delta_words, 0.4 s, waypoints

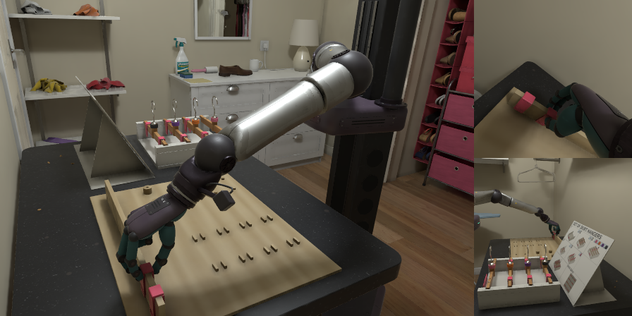R -147 418 498, -12 99 -7, -87 -14 -47, 15, tips 15 31 124, 24 61 125, 6 61 125, -10 40 59, -21 40 53. Base. Camera 1223, 1 37 93, 100 -3 0

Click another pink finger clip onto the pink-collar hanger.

R up 48 away 1 tipaway 0 close 15t501516495i499492497m499490496r500501498l500501498 B500500500
